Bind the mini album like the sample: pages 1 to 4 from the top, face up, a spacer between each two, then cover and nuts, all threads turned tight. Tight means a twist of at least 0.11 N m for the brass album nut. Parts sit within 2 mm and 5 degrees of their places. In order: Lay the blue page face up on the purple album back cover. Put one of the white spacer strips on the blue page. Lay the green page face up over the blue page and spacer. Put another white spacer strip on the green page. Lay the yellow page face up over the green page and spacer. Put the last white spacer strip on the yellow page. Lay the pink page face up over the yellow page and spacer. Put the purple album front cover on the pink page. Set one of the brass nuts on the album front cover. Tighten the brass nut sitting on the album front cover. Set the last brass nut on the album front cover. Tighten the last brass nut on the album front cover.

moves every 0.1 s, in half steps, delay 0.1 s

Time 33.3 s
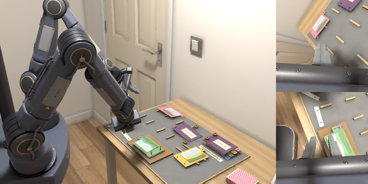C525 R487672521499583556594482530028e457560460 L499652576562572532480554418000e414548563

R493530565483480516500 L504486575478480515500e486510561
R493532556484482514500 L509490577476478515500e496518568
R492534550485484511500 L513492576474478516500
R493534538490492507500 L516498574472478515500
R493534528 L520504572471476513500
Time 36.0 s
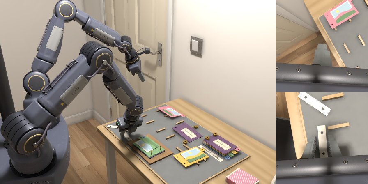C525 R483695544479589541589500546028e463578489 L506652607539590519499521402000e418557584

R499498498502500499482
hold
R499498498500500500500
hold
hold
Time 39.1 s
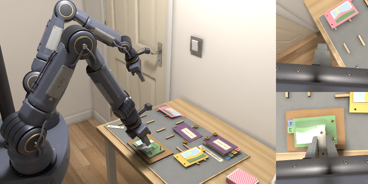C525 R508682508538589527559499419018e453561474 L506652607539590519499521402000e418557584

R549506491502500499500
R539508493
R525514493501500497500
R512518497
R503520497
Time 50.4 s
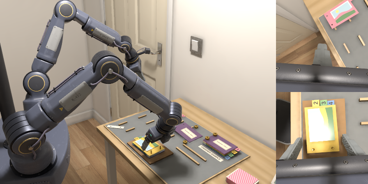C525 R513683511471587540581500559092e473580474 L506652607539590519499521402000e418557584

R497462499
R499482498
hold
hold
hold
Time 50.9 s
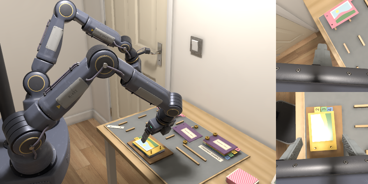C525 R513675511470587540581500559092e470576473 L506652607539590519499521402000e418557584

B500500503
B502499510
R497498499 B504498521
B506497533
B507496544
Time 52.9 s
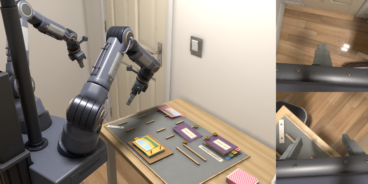C525 R486675598451587508517500599092e481576539 L414652662514590541567521429000e367557585

B502498515
hold
hold
hold
hold
R498498481500512496503
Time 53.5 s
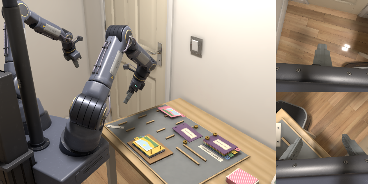C525 R483675601451587506513500599092e480576544 L408652663513590541570521432000e364557583

R496496462500526491500
R494494439500544487500
R493494422498558481500
R492494416496568478500
R492496416494572477500
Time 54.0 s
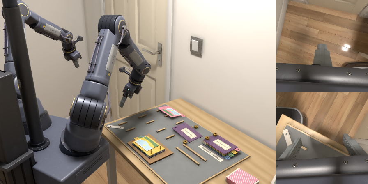C525 R481674586470593523553497585095e472560530 L408652663513590541570521432000e364557583

R492498420491570480500
R489500424490568487500
R481502421494570496500
R475506421503572505500
R472510440508572507500
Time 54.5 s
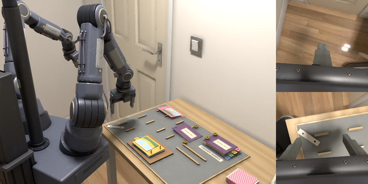C525 R477675566494595529593495536095e459550517 L408652663513590541570521432000e364557583

R473516462508572507500
R480514481507554506500
R489514485504536505500
R493512490503526503500
R495508494503524501500
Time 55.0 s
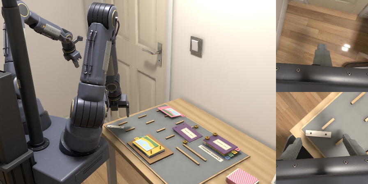C525 R473678560504594535600499493095e469550512 L408652663513590541570521432000e364557583

R494508496503524501500
R492516497503518501500
R493530499
R494530501503502501500
hold
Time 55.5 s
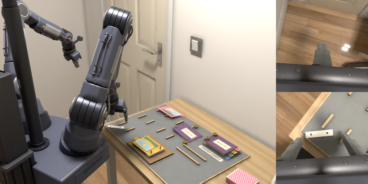C525 R471684559508593536598500478095e484556517 L408652663513590541570521432000e364557583

R497502499
R499498498
hold
R500508504
R497524517500498500500
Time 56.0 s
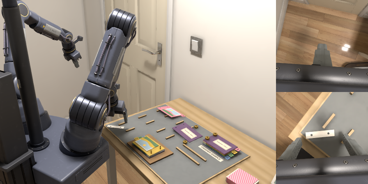C525 R471685560508593536598500478095e485558518 L408652663513590541570521432000e364557583

R496536524
R497536521500498500500
R499530512500498500500
R499526503
R500518500
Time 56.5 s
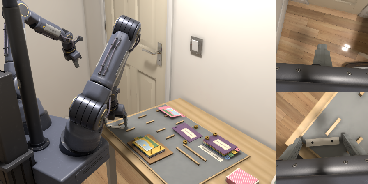C525 R470694565508593536598500480095e490566528 L408652663513590541570521432000e364557583

R499508498
R499502498
hold
R501498497500500500480
hold
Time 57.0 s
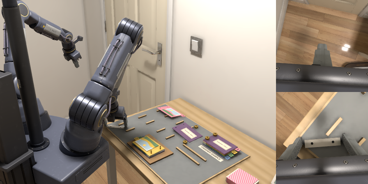C525 R470695565508593536598500480095e491568529 L408652663513590541570521432000e364557583

hold
R499500498
hold
hold
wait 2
R499476498
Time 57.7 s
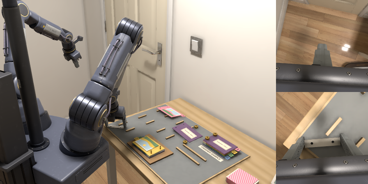C525 R470695565508593536598500480084e491568529 L408652663513590541570521432000e364557583

R501452497
R509434491500506500500
R519432485500518500500
R537448476500542500500
R552476465500564500500
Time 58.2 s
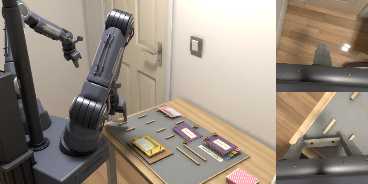C525 R472683563509593535597500475084e481556518 L408652663513590541570521432000e364557583

R564492457500576500500
R567498454499576498500
R567498449499576498500
R563498445499578498500
R558496440500576500500
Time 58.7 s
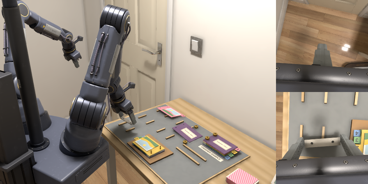C525 R488680553529593523562500422084e480552512 L408652663513590541570521432000e364557583

R555496437500574500500
R552498432500574500500
R551498424500576500500
R546496419497576499500
R542496415498576501500
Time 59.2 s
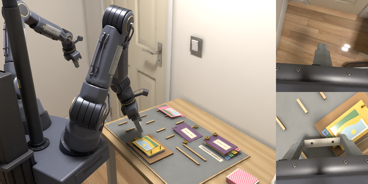C525 R502679536536593499498500400084e483552507 L408652663513590541570521432000e364557583

R539496414500574500500
R539498412500576500500
R533500419500576500500
R528504428497572499500
R521512444499548498500
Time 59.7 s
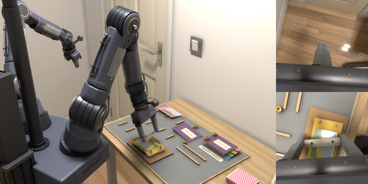C525 R513679514527593476434500425084e488552499 L408652663513590541570521432000e364557583

R515520465500522500500
R507516481
R501506493500502500500
hold
hold
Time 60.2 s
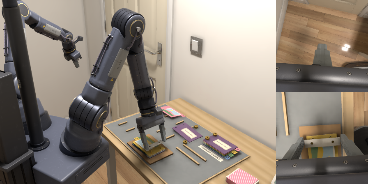C525 R516682505520593470418499443084e491554500 L409652663513590541570521432000e364557583

hold
hold
R498498505500498500500
R496498511
R497498508500498500500
hold
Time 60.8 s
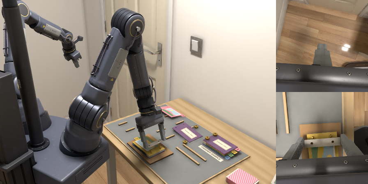C525 R516682507521593470419499442084e491554501 L408652663513590541570521432000e364557583

R499500498
hold
R501500497
R506504489
R511510482
R510516482
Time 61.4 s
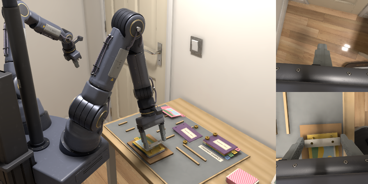C525 R517683506521593470419499442084e491554501 L408652663513590541570521432000e364557583

R505518491
R500518496
R499518498
R499512498
hold
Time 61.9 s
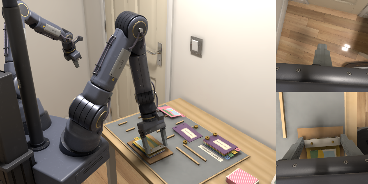C525 R518687504521593470419499442084e494557506 L408652663513590541570521432000e364557583

R500500500
R499500498
R499502498
hold
hold
R499500498
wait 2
R499500498
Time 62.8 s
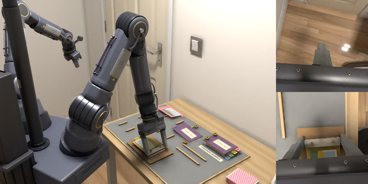C525 R518688504521593470419499442084e494558507 L408652663513590541570521432000e364557583

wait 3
R499502498
R499504498501500497510
R499502498501500497508
R497500499500500500500
hold
hold
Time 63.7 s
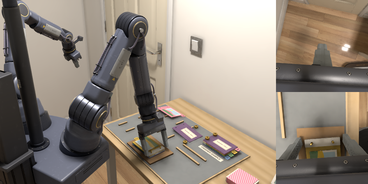C525 R518689504522593470419500442094e494558509 L408652663513590541570521432000e364557583

hold
hold
hold
R500476500
R502454504500504500500
R505450520499524498503
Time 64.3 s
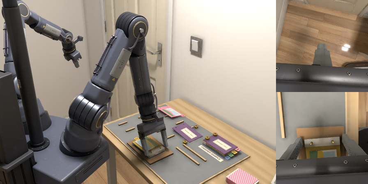C525 R518686504521593470419500442092e493555503 L409652663513590541570521432000e364557583

R510464541498546496500
R512482560497562497500
R512494569497570497500
R511498572497576497500
R512496574497578497500
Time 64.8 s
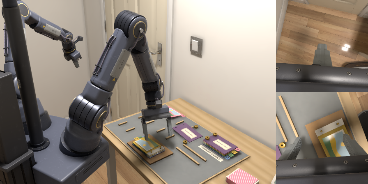C525 R520680516509592462402501480095e494557507 L409652663513590541570521432000e364557583

R514496573497576497500
R513498576496576500500
R513498576496576500500
R513498576496574500500
R513496576496574500500
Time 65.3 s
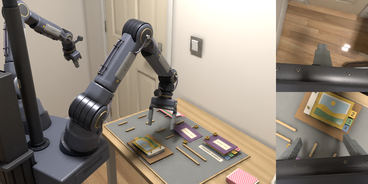C525 R524679536482590461412504548095e500567520 L409652663513590541570521432000e364557583

R514498579496576502500
R515498581496576502500
R515496581496576502500
R515496581497576503500
R515496581497576503500
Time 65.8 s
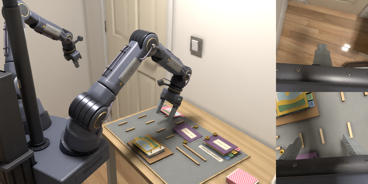C525 R528678560457588480469506595095e506581529 L409652663513590541570521432000e364557583

R516498583500576504500
R518498582500574504500
R521496585500576504500
R521496585500578504500
R521498583500578504500
